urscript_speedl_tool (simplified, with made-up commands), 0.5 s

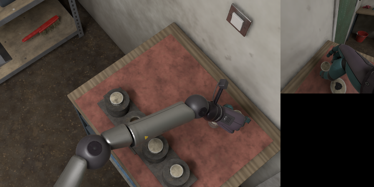R 339 1255 462, 36 81 47, 79 0 -61, 35, tips 15 12 124, 15 82 125, 6 43 74, -10 40 66, -22 39 60. Camera 1329, -1 92 39, 100 1 0

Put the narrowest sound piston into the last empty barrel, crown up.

speedl(in_tool([-0.025, 0.001, 0.039, -0.01, 0.01, -0.01]), a=5)
rq_move(184)
set_thumb([0.000, 0.013, 0.000])
set_index([-0.001, -0.010, 0.000])
set_middle([0.000, 0.000, 0.000])
set_ring([0.000, 0.000, 0.000])
set_little([0.000, 0.000, 0.000])
